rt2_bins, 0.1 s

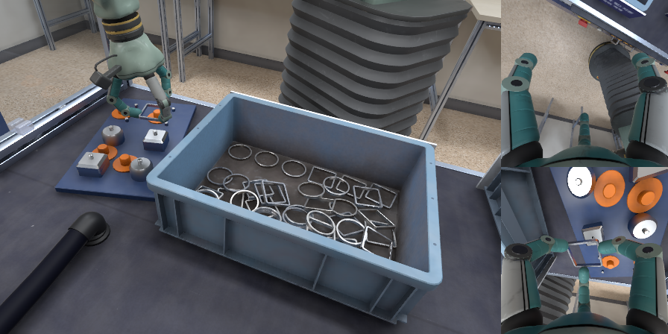R 51 -648 99, 8 16 -98, -99 -11 -10, 49, tips 0 -35 138, 27 15 134, -29 15 136. L 481 108 378, 0 0 -100, 0 -100 0, 142, tips 0 82 147, 71 -41 147, -71 -41 147. Base. Camera 596 -815 443, -60 46 -65, 55 83 7

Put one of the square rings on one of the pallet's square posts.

0 127 128 123 128 128 128 194 128 128 128 128 128 128 128 128 128 128 128 128 128 128 128 0 128 128 128 128 128 128 128 128 128 128 128 128
